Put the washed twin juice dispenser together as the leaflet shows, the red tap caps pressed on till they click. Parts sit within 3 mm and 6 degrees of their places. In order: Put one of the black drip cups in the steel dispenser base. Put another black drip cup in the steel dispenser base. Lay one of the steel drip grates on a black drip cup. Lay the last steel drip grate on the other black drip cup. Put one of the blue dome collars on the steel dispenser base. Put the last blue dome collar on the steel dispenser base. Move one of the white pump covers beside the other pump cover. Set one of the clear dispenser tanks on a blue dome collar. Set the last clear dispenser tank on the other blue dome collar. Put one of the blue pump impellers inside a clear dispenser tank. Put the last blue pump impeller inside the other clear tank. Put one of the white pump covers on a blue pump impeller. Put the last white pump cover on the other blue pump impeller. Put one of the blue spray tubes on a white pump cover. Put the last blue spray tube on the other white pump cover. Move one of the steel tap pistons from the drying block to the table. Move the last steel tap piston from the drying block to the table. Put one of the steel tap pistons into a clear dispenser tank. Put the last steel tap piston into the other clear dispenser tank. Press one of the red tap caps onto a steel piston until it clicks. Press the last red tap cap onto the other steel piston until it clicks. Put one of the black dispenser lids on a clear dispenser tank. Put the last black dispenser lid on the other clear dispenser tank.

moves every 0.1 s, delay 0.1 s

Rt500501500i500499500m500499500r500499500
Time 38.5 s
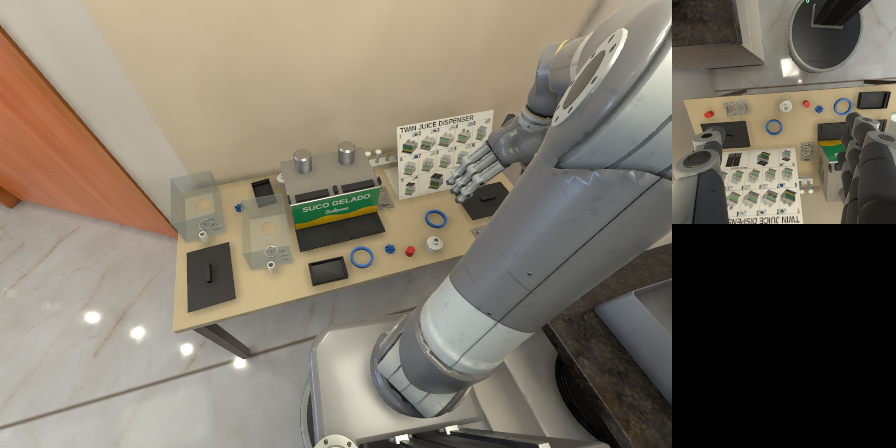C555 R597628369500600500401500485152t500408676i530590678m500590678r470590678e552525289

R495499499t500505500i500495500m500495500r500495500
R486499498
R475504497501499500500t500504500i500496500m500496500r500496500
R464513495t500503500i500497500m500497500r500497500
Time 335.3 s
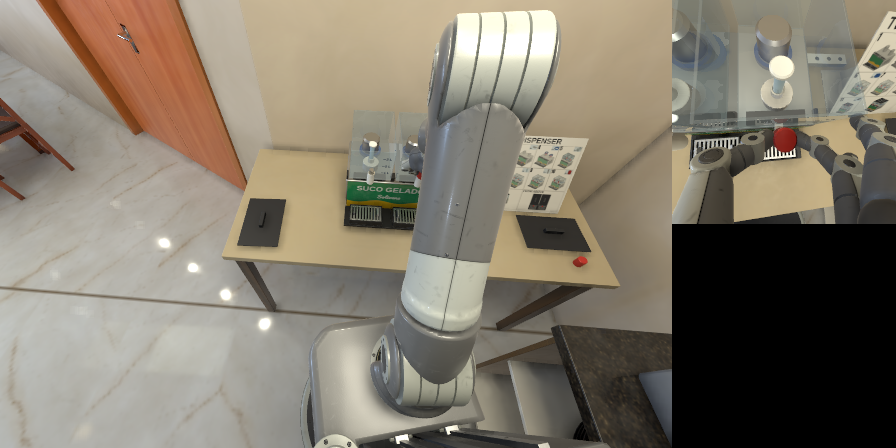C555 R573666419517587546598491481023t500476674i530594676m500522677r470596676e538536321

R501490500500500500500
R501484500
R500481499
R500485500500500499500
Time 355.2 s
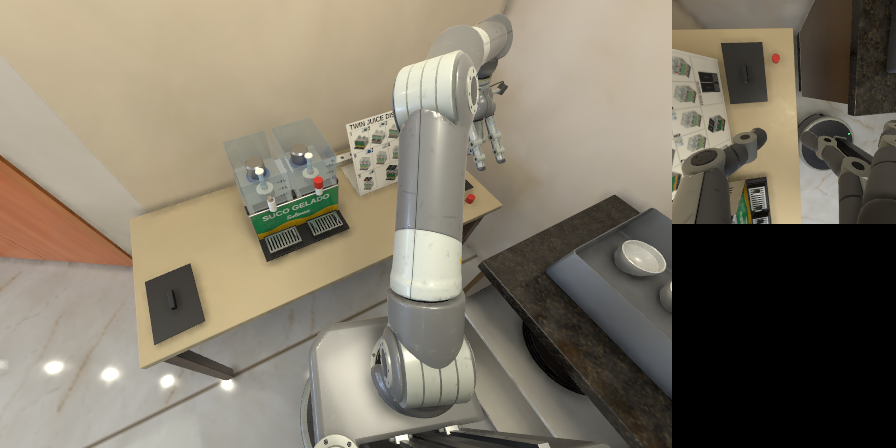C555 R597639422516599495532490406045t500465676i530625657m500533678r470624657e535556343

hold
hold
R502495500500495501500
R504491501500490501500
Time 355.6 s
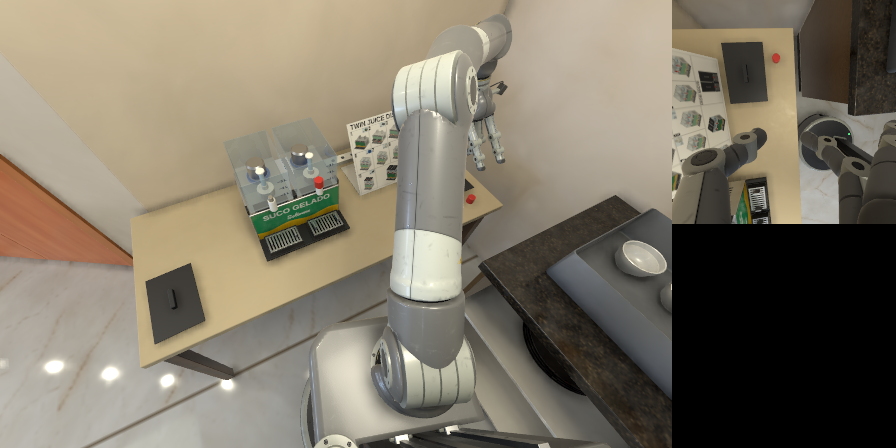C555 R597639422516599495534490406045t500465676i530625657m500533678r470624657e536556342

R506493502499486502500
R506498502499483503500
R507503502499480503500
R509504502498478503500
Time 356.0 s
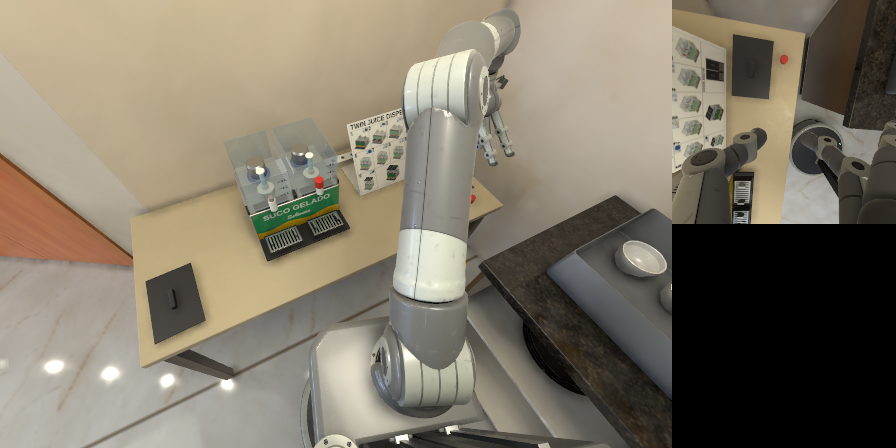C555 R600637423514599497555490417045t500465676i530625657m500533678r470624657e540555341

R510507503498475503500
R511510504498472503500
R511511504497472503500
R510511504497472502500
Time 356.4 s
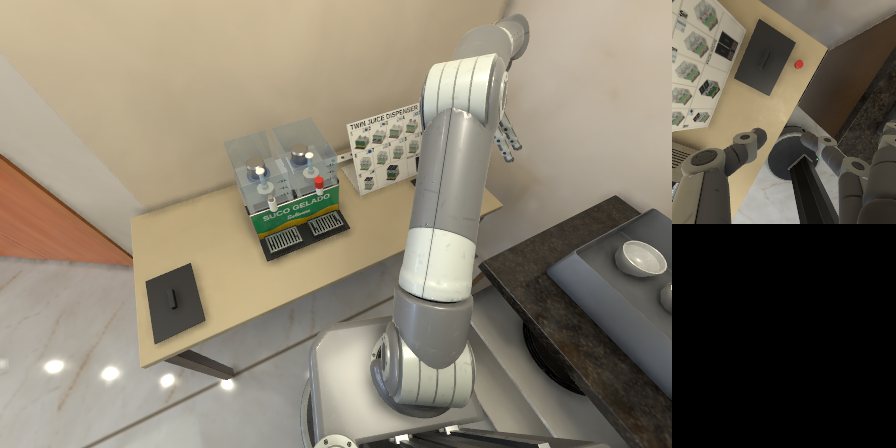C555 R604641425510599498584490446045t500465676i530625657m500533678r470624657e548558343

R510513504497471502500
R511512504496471502500
R511513503496472501500
R510514504496472501500
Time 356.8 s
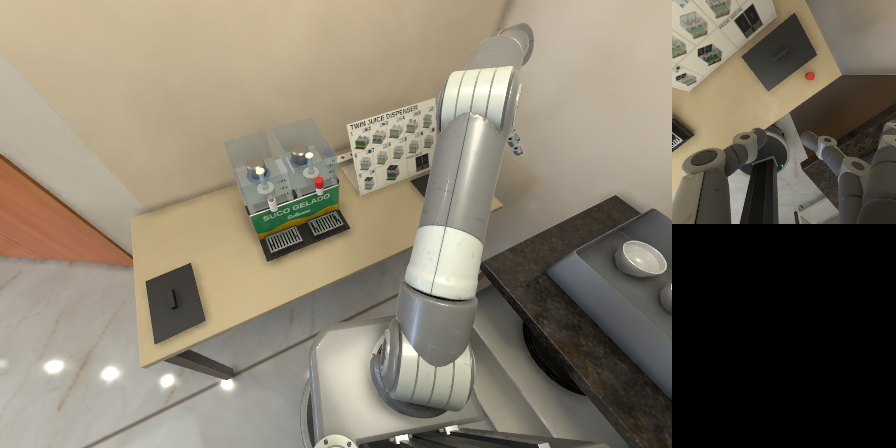C555 R609646427508600496599491489045t500465676i530625657m500533678r470624657e555563345

R510514504496471500500
R511515504496471499500
R510516504496472499500
R510515504497472499500
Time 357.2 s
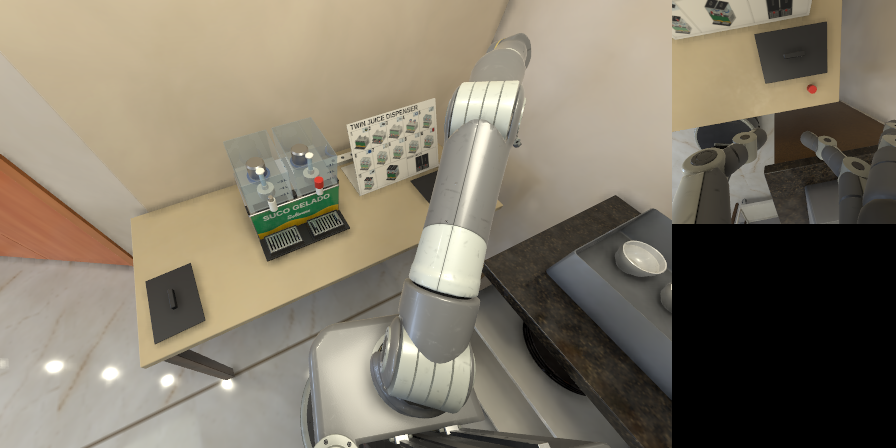C555 R614653428511599494594492534045t500465676i530625657m500533678r470624657e559568348

R510515503497471498500
R510515503497471498500
R510516503497472497500
R510517504497472497500
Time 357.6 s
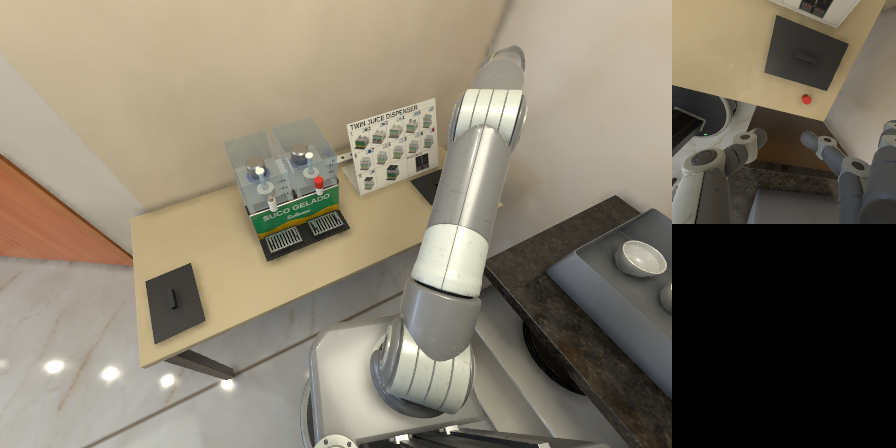C555 R618660430516599495569493572045t500465676i530625657m500533678r470624657e562571349

R510517504497471497500
R510517503498471496500
R510517503499472496500
R509517503499472496500
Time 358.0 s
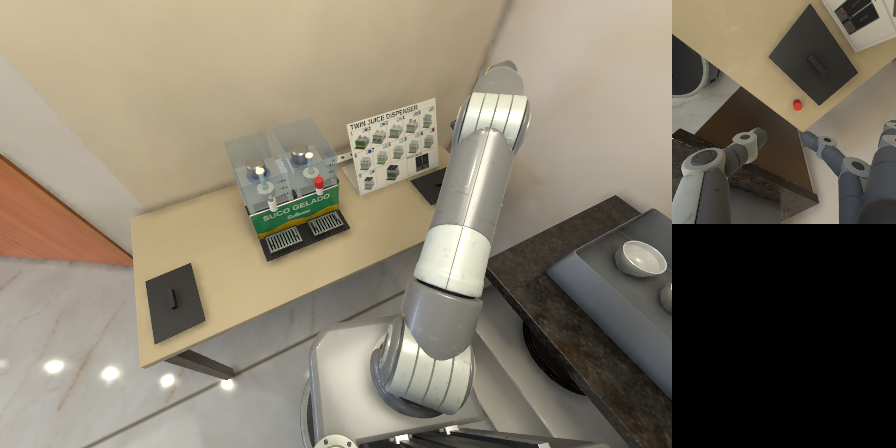C555 R623668432523597499530494595045t500465676i530625657m500533678r470624657e564572348

R510518503500471496500
R511518503500471496500
R510518502501472495500
R510519502501472495500
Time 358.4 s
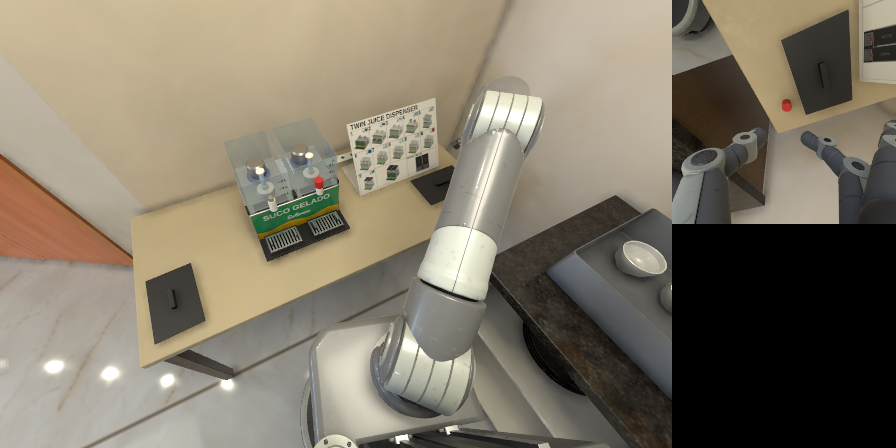C555 R628676433527596509485494599045t500465676i530625657m500533678r470624657e569570346

R510519502501472496500
R511520502502471497500
R511520502503471497500
R511520502503472497500
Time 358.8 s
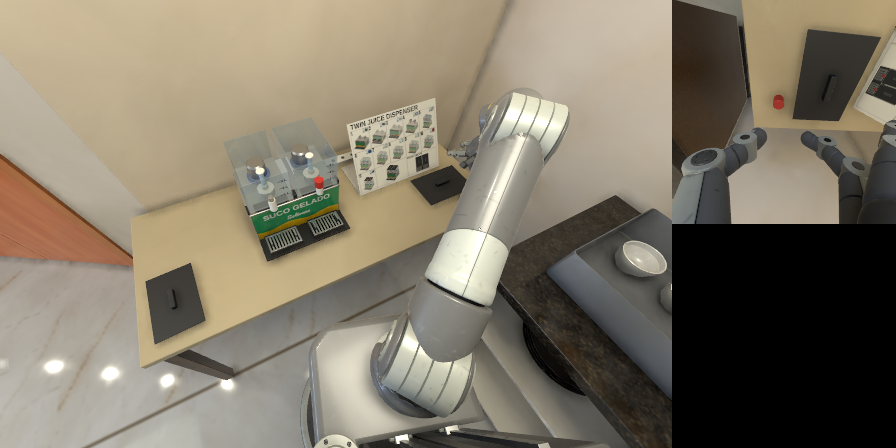C555 R632685435525594523443495582045t500465676i530625657m500533678r470624657e578571341

R511522503503472497500
R512523503504471497500
R512524502504471498500
R513525502504472498500
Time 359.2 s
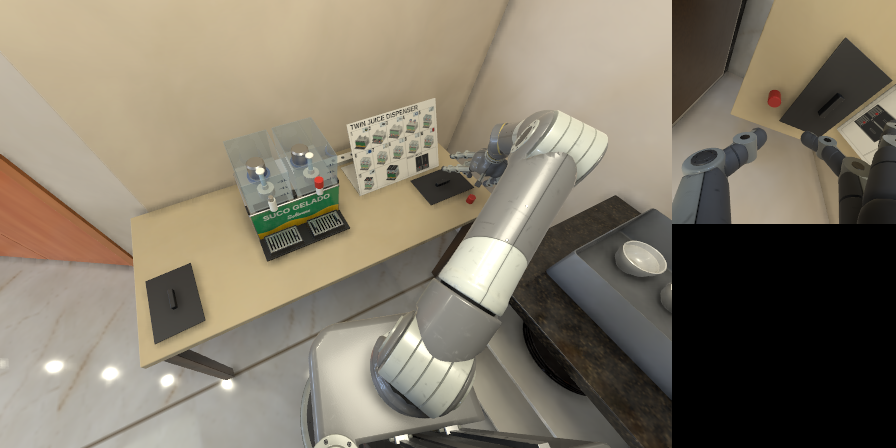C555 R637695436516592537413496549045t500465676i530625657m500533678r470624657e594579334

R513528503505472499500
R512529503505473500500
R510526501504481500500
R505522500502489500500
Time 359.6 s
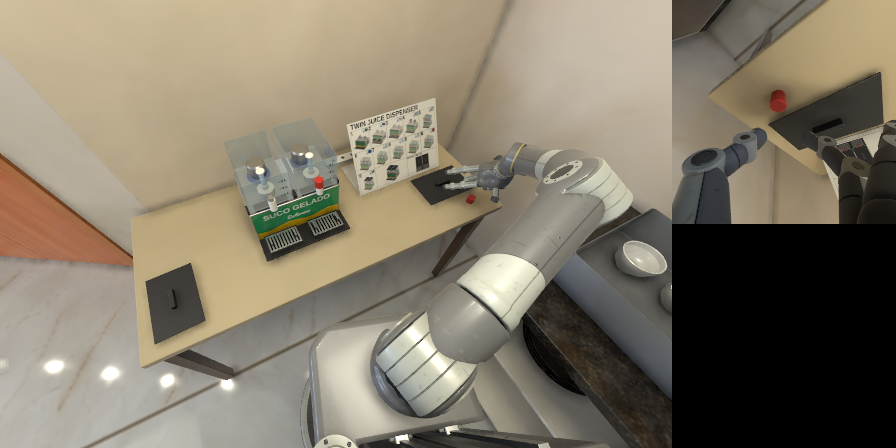C555 R642707438501589546401496510045t500465676i530625657m500533678r470624657e609598327

R501513500501495500500
hold
hold
hold
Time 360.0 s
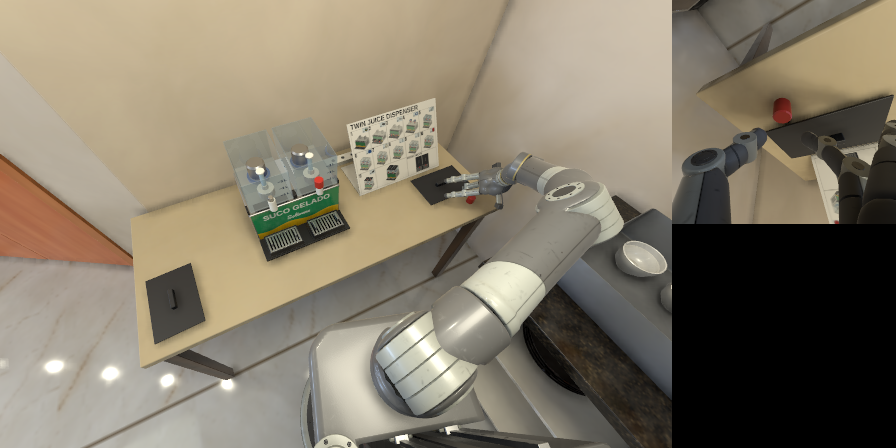C555 R643712438497588547400496503045t500465676i530625657m500533678r470624657e611602326

R500508500
R500517500
R500522500
R501520500501500500500
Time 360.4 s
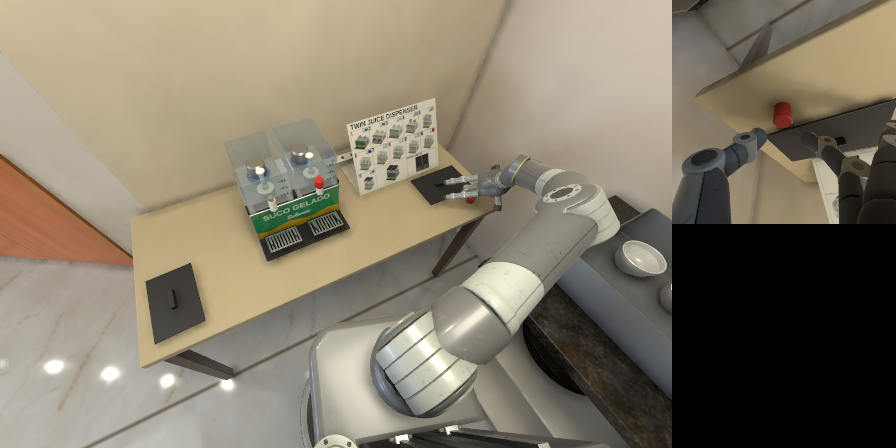C555 R643717438497588547400496503045t500465676i530625657m500533678r470624657e611607327

R500515500
R500510500
R500505500
R500502500
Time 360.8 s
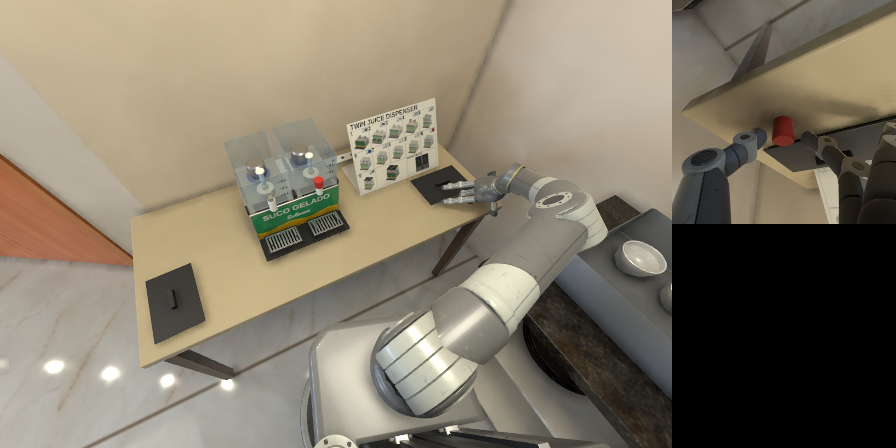C555 R643723438497588547400495503045t500465676i530625657m500533678r470624657e611611328

hold
hold
Rt500505500m500495500
hold
Rt500505500m500495500
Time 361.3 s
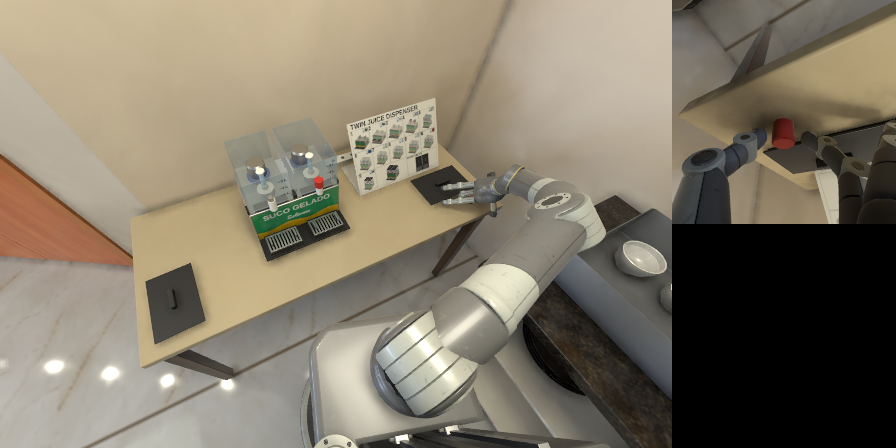C555 R643723438497588547400496503041t500467676i530625657m500531678r470624657e611611328

Rt500505500m500495500
Rt500505500m500495500
Rt500505500m500495500
Rt500505500m500495500
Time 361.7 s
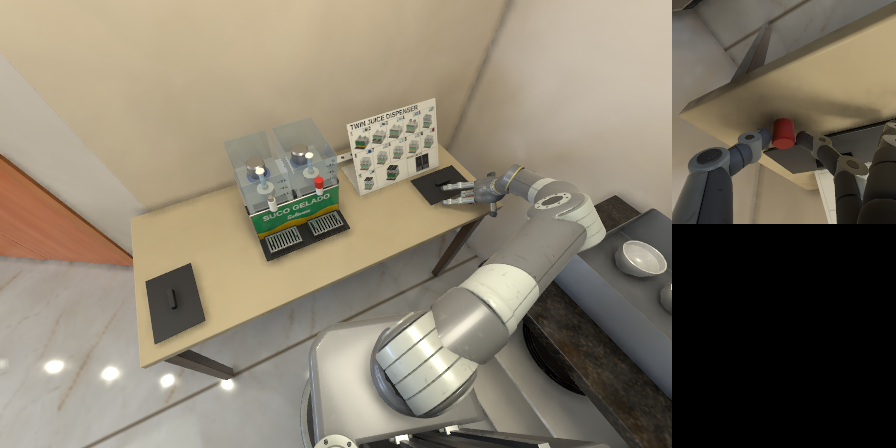C555 R643723438497588547400496503029t500472676i530625657m500525678r470624657e611611328

Rt500501500m500499500
Rt500509497i500498502m500485495r500497503
Rt500519493i500495505m500470487r500493506
Rt500526488i500491507m500461480r500493506
Ri500492507m500463481r500492506
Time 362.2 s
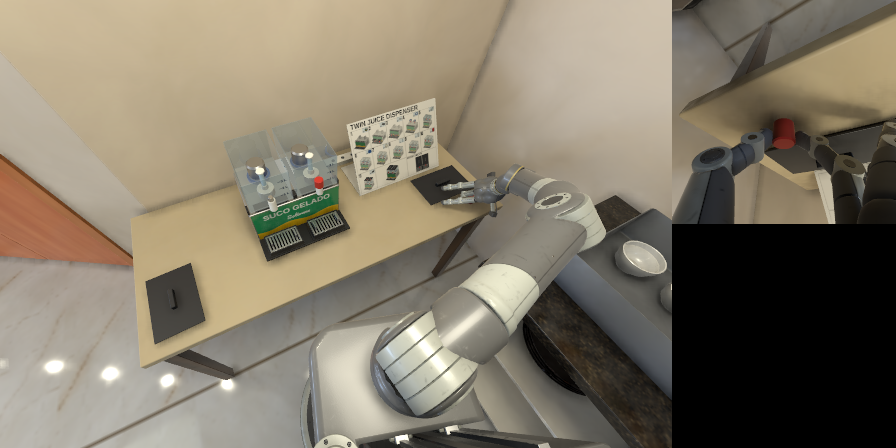C555 R643723438497588547400496503024t500475676i530621660m500522678r470620661e611611328

Rt500526489i500492506m500462481r500492506
Ri500492506r500492506
Ri500492505m500461480r500492505
Ri500493505r500492505
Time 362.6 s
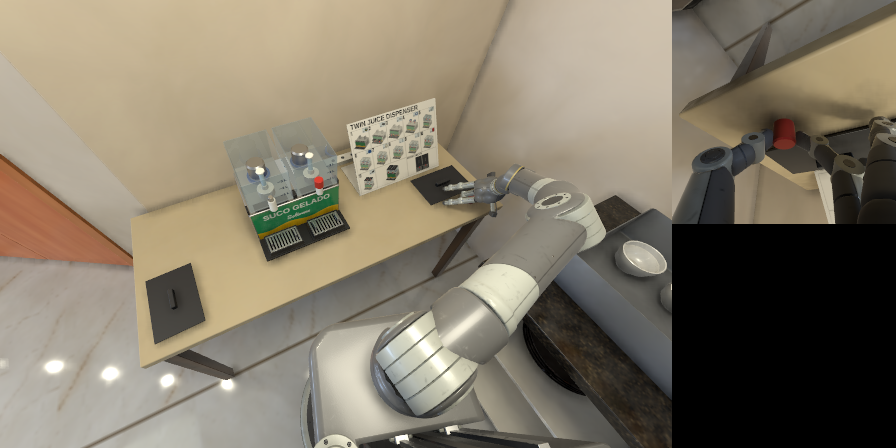C555 R643723438497588547400496503023t500476675i530611668m500522678r470611668e611611328

Ri500494504r500492505
R498494499r500492505
R495485499500499500500i500500499
R486475496i500501499
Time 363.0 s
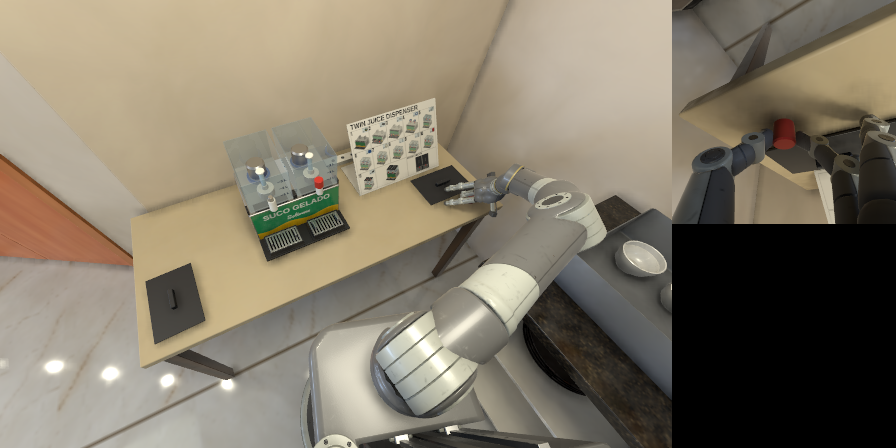C555 R642721438497588548400496502023t500476675i530604673m500522678r470601674e611608327

R473470492500498500500i500499500
R463468490500496500500i500495503
R457470488499496500500
R455473487499496501500
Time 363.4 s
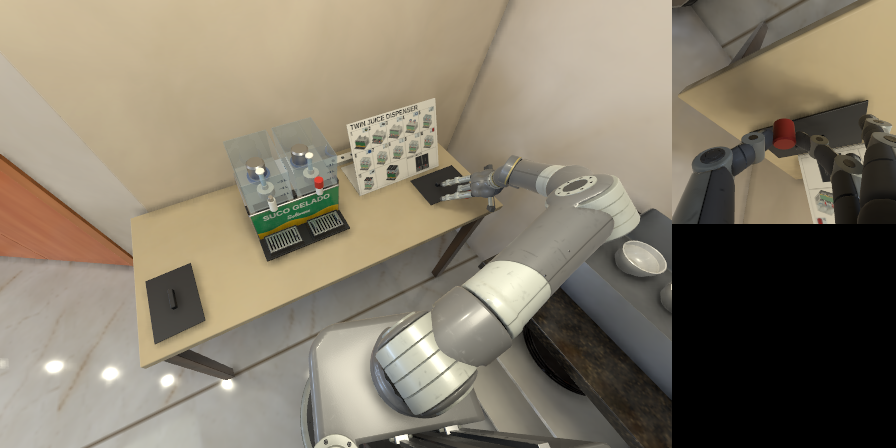C555 R629708434496588548400496498023t500476675i530602673m500522678r470599675e609588323

R454475487500496501500
R453476487500496501500
R452477487499496500500
R452478487499496500500
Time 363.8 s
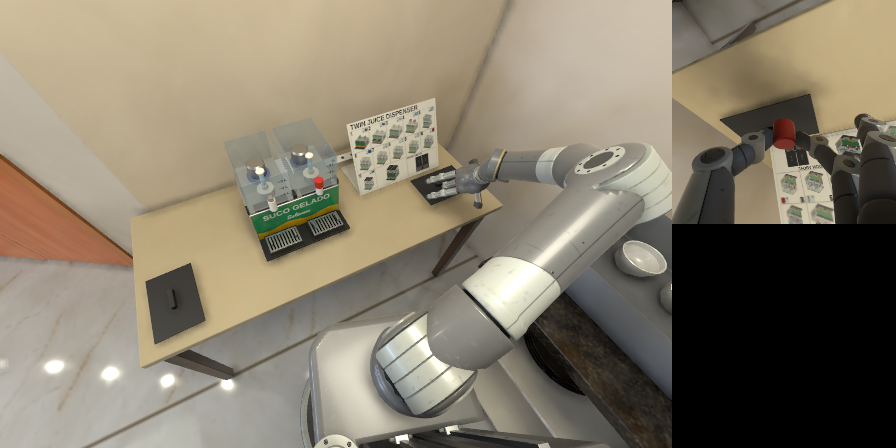C555 R609697428493588547400496493023t500476675i530600675m500522678r470599675e602571320

R451479487500495501500
R452480487500495501500
R452480487499496501500
R450481487499496500500
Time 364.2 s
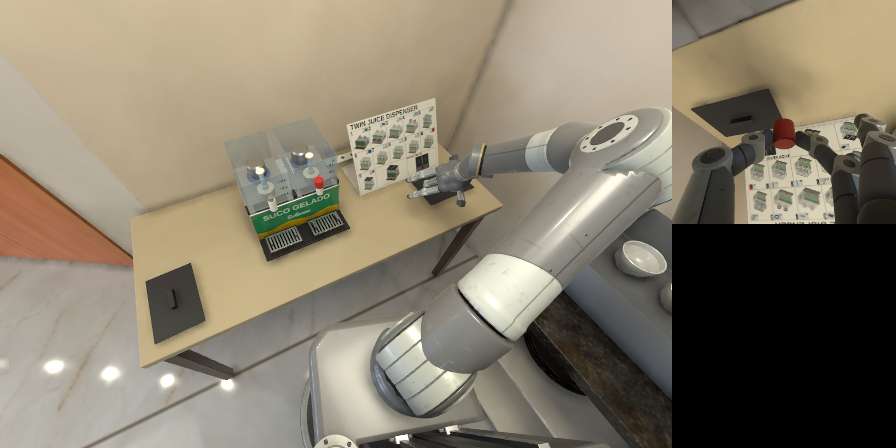C555 R587687422490588547401496486023t500476675i530600675m500522678r470599675e592557318

R451482486500496500500
R451482486500495501500
R451482486499495501500
R451482487499496500500
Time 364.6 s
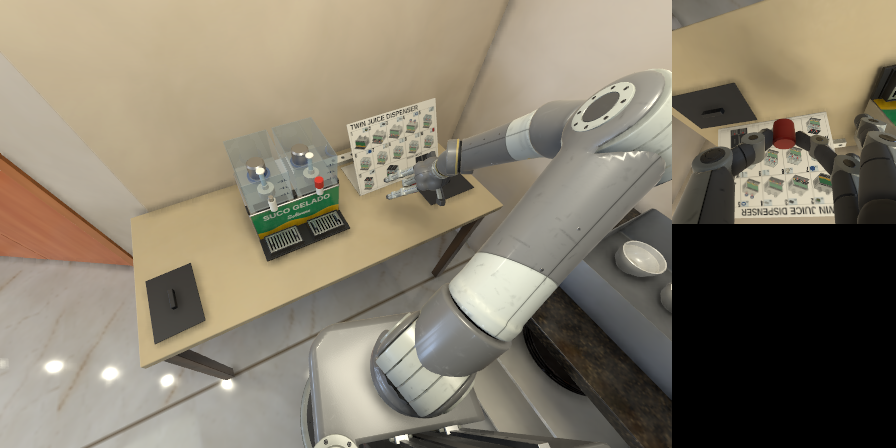C555 R565679416487588546402496480023t500476675i530600675m500522678r470599675e580546315

R450483487500496500500
R450484486500495500500
R451484486500495501500
R450484486499496501500
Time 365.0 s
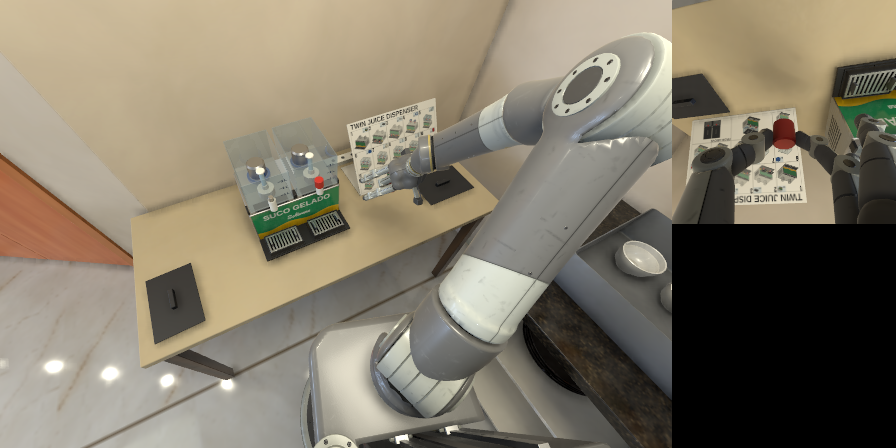C555 R543671409484588545404496474023t500476675i530600675m500522678r470599675e567538312

R451485486499496500500
R450485486500495500500
R450486486500495500500
R450486486500496500500
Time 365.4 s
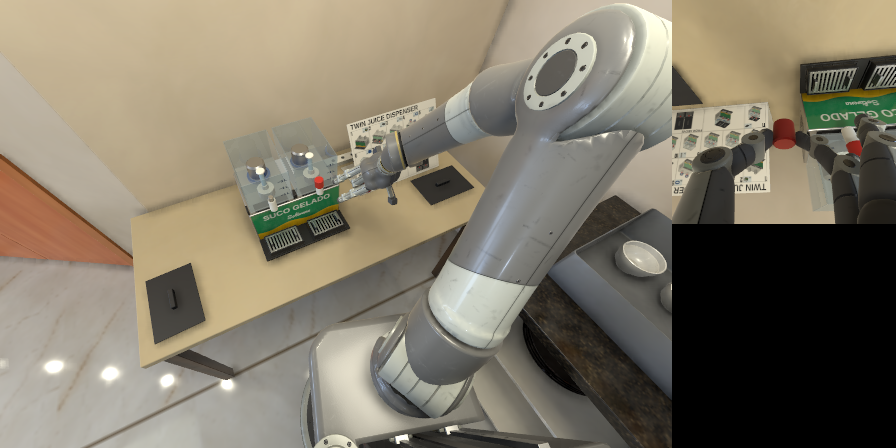C555 R520664403481588544406496468023t500476675i530600675m500522678r470599675e553531307

R449487486500496501500
R449487486500496501500
R451488486499496500500
R450489486499495500500
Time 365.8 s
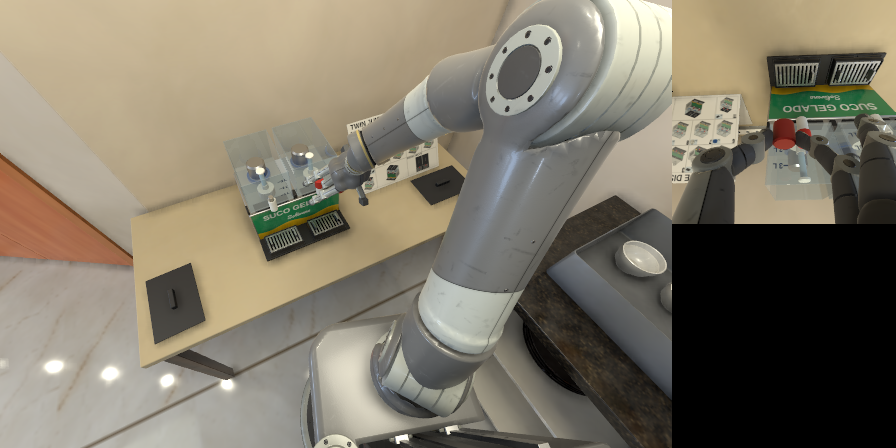C555 R497658396479588543408496462023t500476675i530600675m500522678r470599675e541528303

R449489486500495501500
R449490486500495501500
R449492486500495500500
R449495486500496500500
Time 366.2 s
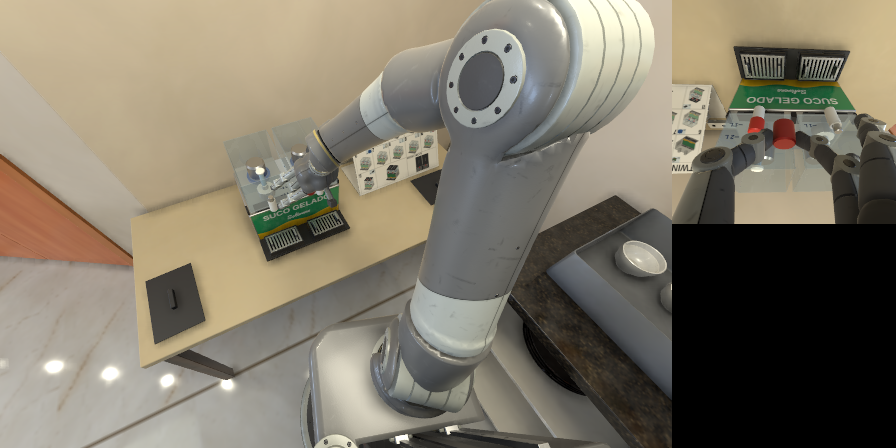C555 R475654390475588541411496455023t500476675i530600675m500522678r470599675e532527301

R449497486500496500500
R459502488500496500500
R473508492
R486509496500499501500
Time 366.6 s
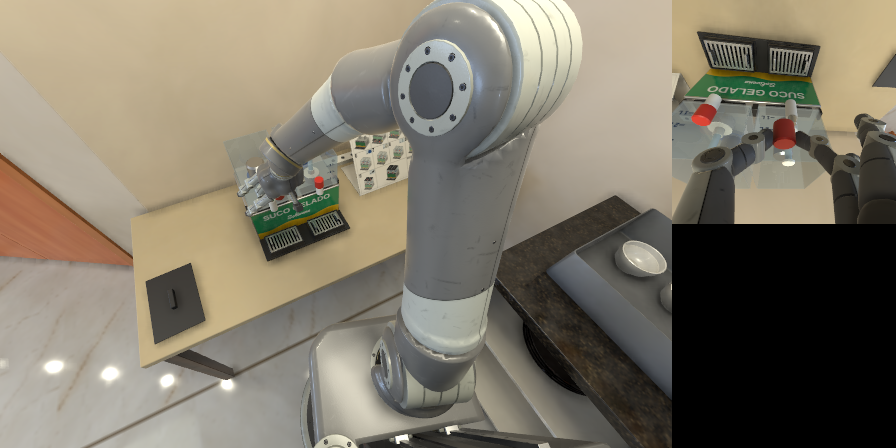C555 R455654384474588539413496450023t500476675i530600675m500522678r470599675e524528303

R495504498
hold
hold
R500500500
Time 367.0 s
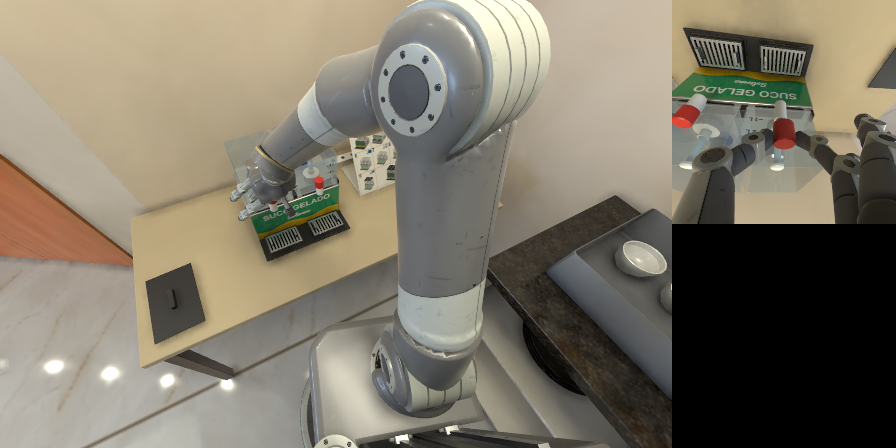C555 R452655383473588539414495450023t500476675i530600675m500522678r470599675e523529304

R498502505
R494505513
R492507518
R492508519499500500500
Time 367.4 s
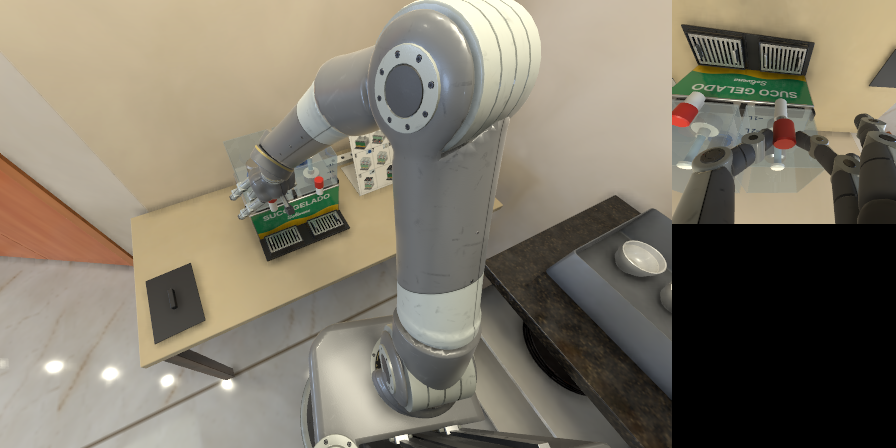C555 R450657387473588539414495450023t500476675i530600675m500522678r470599675e521531309

R494506514
hold
hold
hold
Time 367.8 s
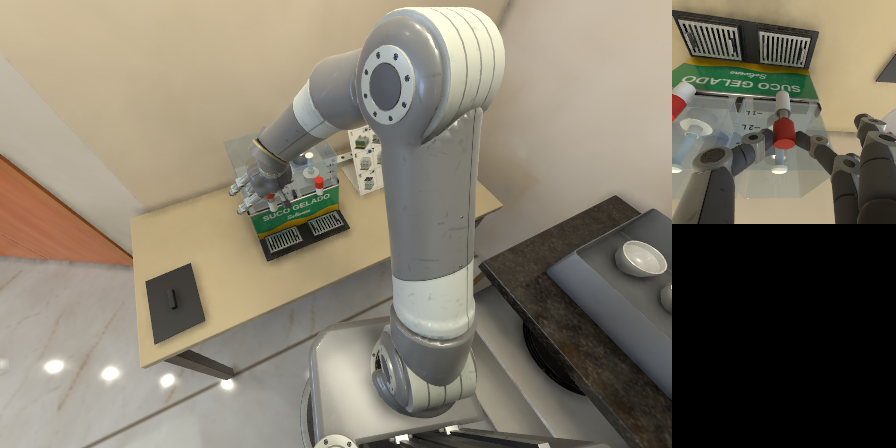C555 R448659392473588538414495450023t500476675i530600675m500522678r470599675e520533313

hold
R500502501
R500504501
R500507500
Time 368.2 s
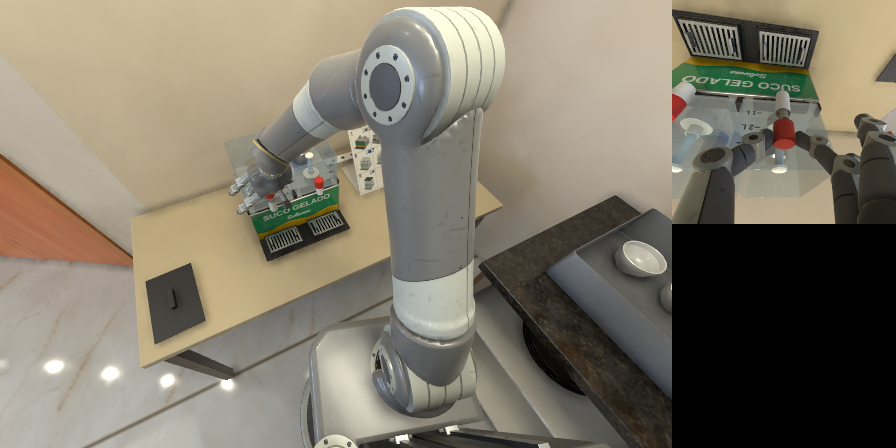C555 R448660392473588538414495450023t500476675i530600675m500522678r470599675e520533313

R500510500
R500514500
R500515500
R500513500
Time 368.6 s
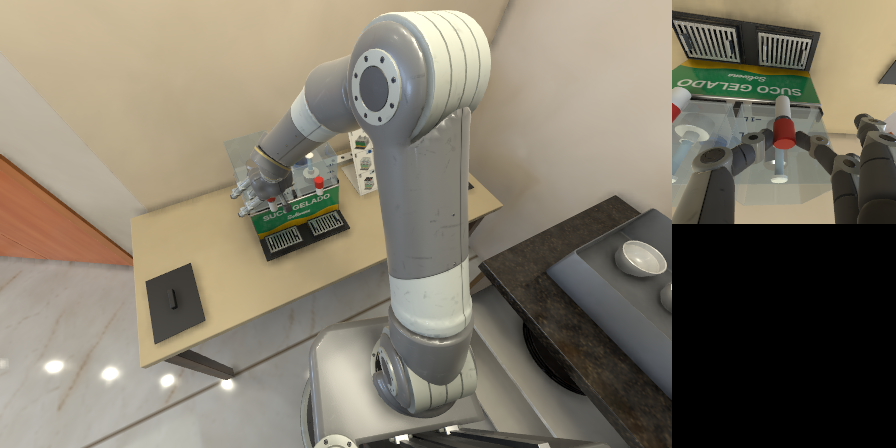C555 R448665392473588538414495450023t500476675i530600675m500522678r470599675e517535315

R500509500
hold
hold
hold
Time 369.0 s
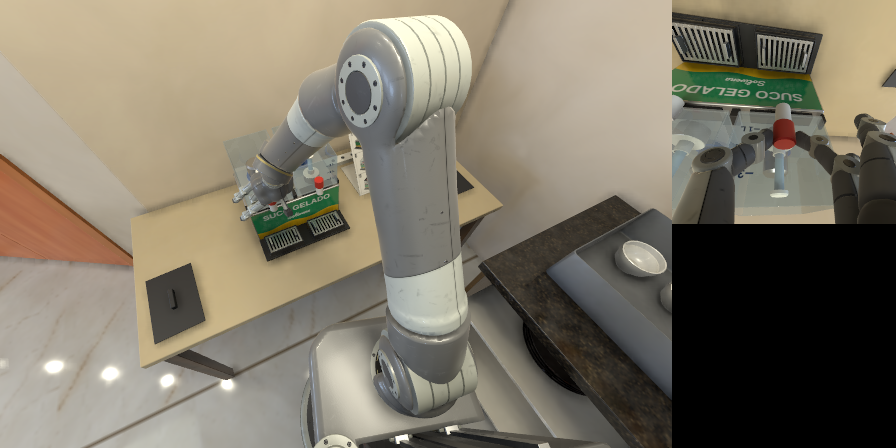C555 R448668392473588538414495450023t500476675i530600675m500522678r470599675e515536316

R500502501t500528488m500457476
R499504501t500530486m500454473
R499506502t500531486m500453473
R498508502
R498510503
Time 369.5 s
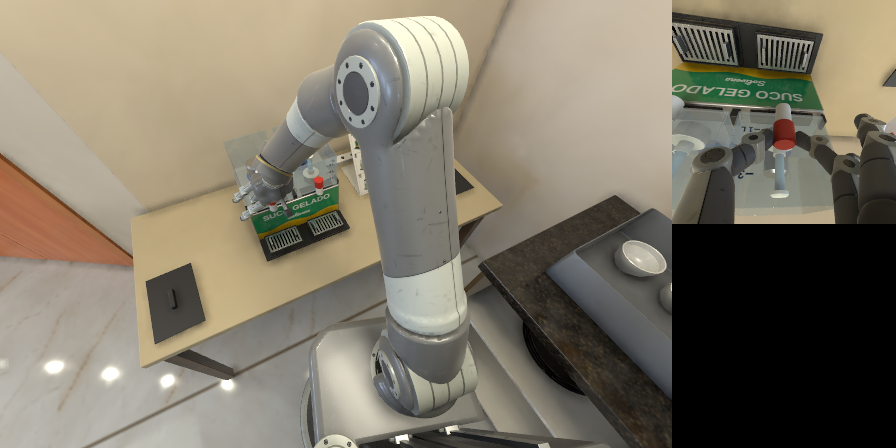C555 R448668392473588539413495450022t500476675i530600675m500522677r470599675e514536317

R498512503t500531486
hold
hold
R498508502
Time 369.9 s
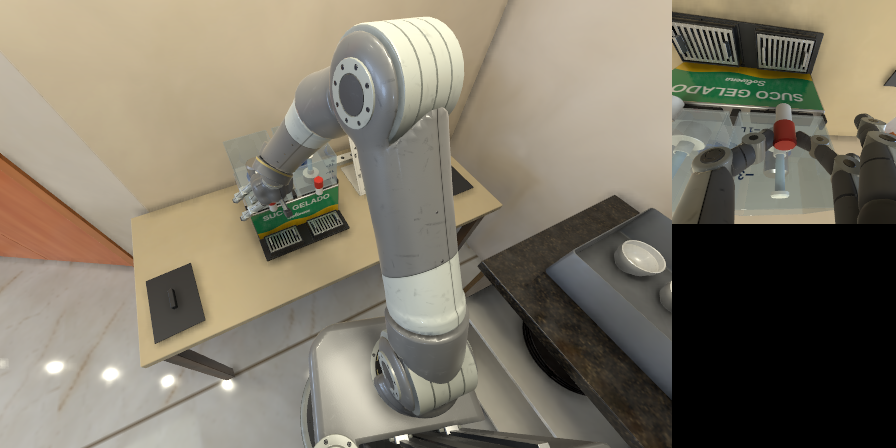C555 R448668393473588539413495450022t500477674i530600675m500522677r470599675e513536317

R498505501
R498502500
R499499499
hold
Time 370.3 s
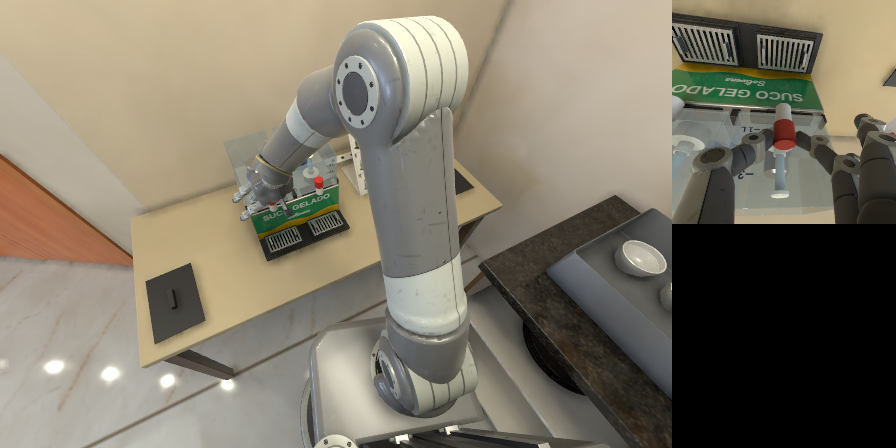C555 R448668392473588539413495450022t500476675i530600675m500522677r470599675e515536316

hold
R499503501t500535483m500449469
R499505502t500537481m500446465
R499508503t500538480m500445464
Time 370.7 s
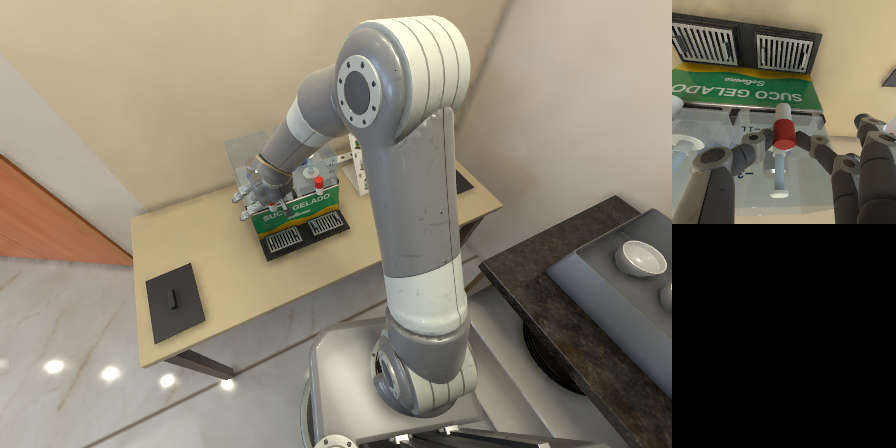C555 R448668392473588539413495450022t500476675i530600675m500522677r470599675e515536316

R499511503
R498513504
R498515504
hold
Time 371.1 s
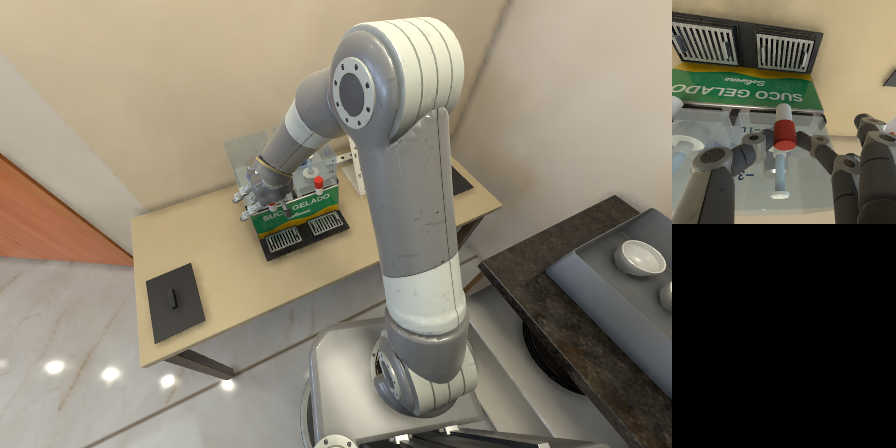C555 R448669393473588539413495450022t500478674i530600675m500523677r470599675e513537317

hold
R498510502
R498505501
R499501500
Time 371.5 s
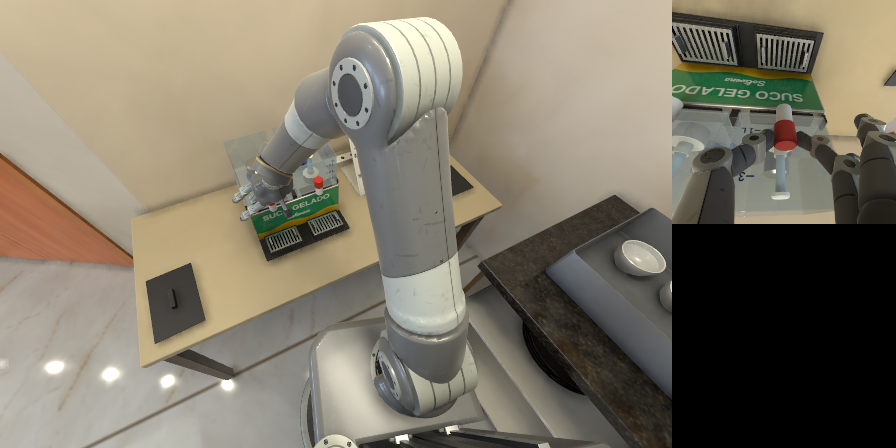C555 R448669392473588539413495451022t500478674i530600675m500523677r470599675e514536317

R499498499
R499498499
hold
R500498500
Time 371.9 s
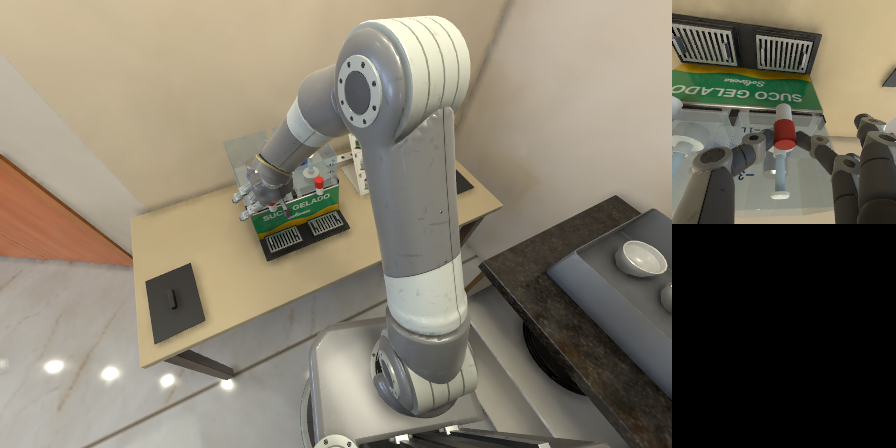C555 R448668392473588538413495450022t500477674i530600675m500523677r470599675e515536316

hold
Rt500529487m500455476
Rt500510496m500483494
Rt500499500m500501500
Rt500498500m500502500
Rt500497500m500502500
Rt500497500m500503500
Rt500497500
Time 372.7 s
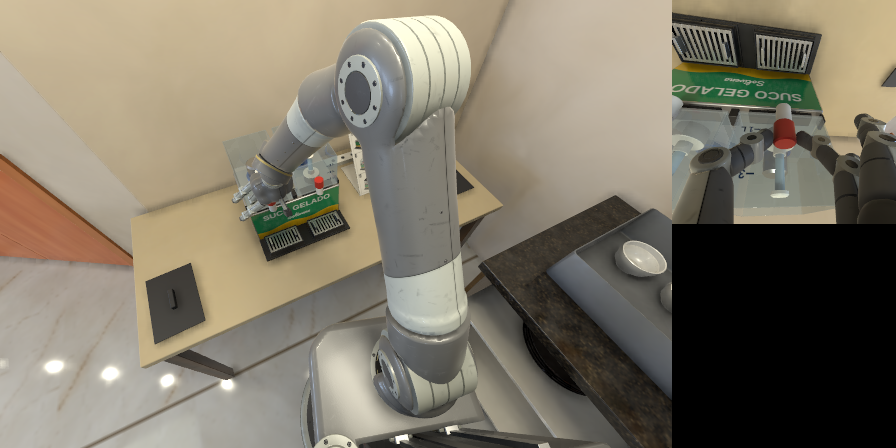C555 R448668392473588538414495450029t500474675i530600675m500526678r470599675e515536316

Rt500497500
hold
hold
Rt500498500
Rt500498500
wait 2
R503495494
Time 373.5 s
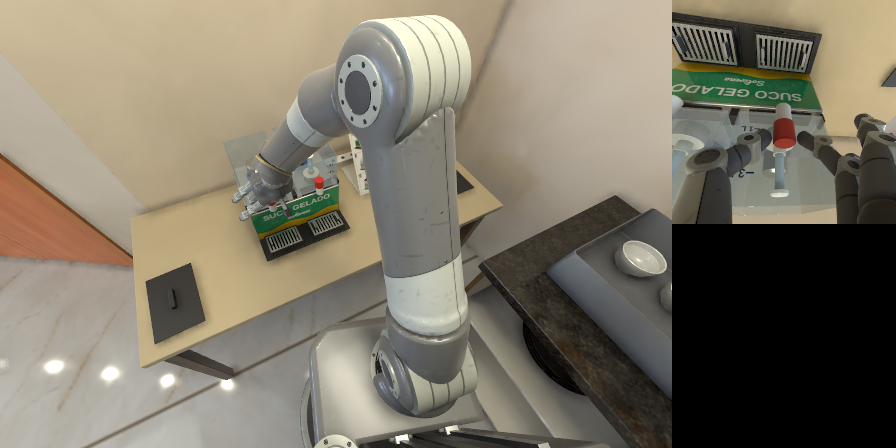C555 R448668392473588538414495450034t500471674i530600675m500528678r470599675e515536316

R505489488
R505479487t500499501i500511493m500501500r500512493
R504471491i500514491r500515491
R502474496t500499501i500515490r500514491
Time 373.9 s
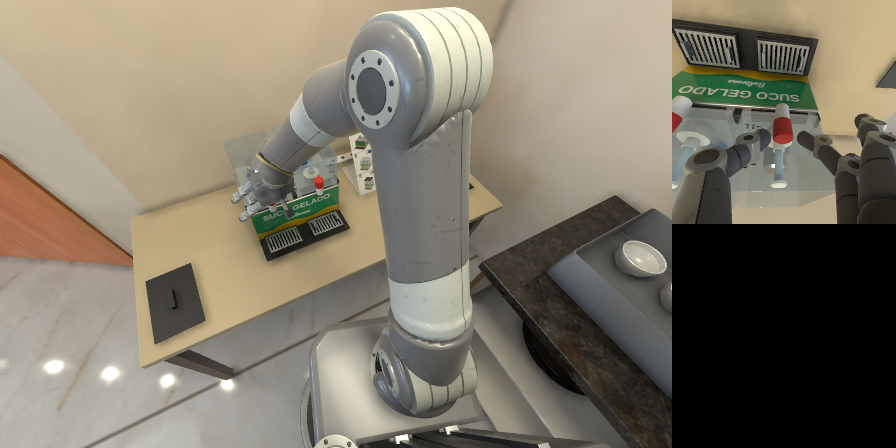C555 R450661387472588539414495450035t500470675i530605672m500528678r470605672e521531309

R500481499t500499501i500514489r500510493
R499491500i500511491r500506495
R500497500i500508493r500505496
R500500500r500507494
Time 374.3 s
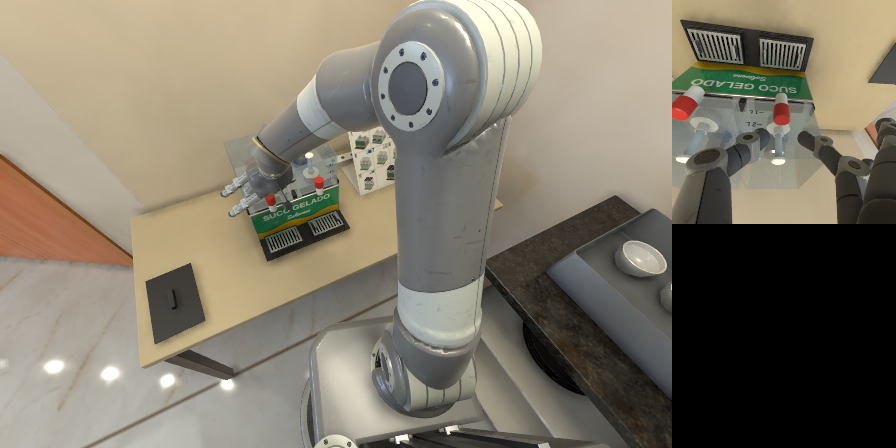C555 R450654387473588539414495450037t500469676i530621660m500529678r470618663e523530306

Rr500506495
hold
Ri500501500r500502498
Rt500497501i500499501m500504500r500499500
